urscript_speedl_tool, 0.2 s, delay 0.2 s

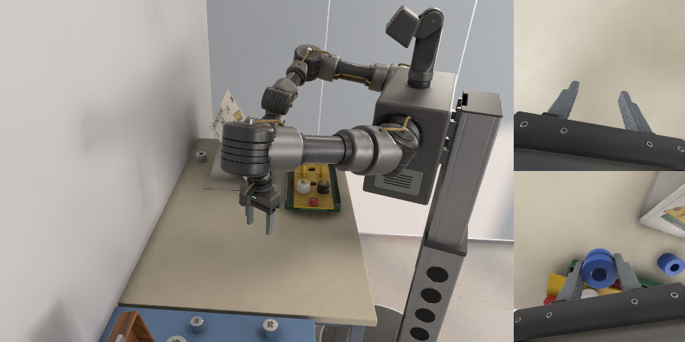R 51 732 1248, -1 100 1, -43 -1 90, 44. L 10 708 935, 0 100 0, -76 0 65, 62. Base. Camera 838, 0 49 87, 100 0 0

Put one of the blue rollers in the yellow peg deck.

speedl(in_tool([-0.232, 0.062, -0.043, 0.01, 0.01, 0.13]), a=5) # right
rq_move(175) # right
speedl(in_tool([0.000, 0.000, 0.000, 0.00, 0.00, 0.00]), a=5) # left
rq_move(111) # left
set_base([0.000, 0.000, 0.00])
